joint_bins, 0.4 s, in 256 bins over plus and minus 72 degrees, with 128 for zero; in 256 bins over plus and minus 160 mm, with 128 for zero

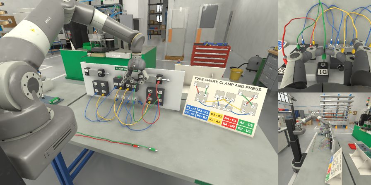R joints -16 56 -54 85 -111 -76 72, 658 -184 1032, -1 0 -100, 13 99 0, 1, tips 0 -14 158, 30 94 177, 0 10 161, -30 94 177. Torso joints 874. Base. Camera -166 -378 1392, 87 19 -45, 21 -98 -2

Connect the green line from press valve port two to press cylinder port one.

129 128 128 127 128 129 127 0 128 128 128 128 128 128 128 128 128 128 128 128 128 128 128 128
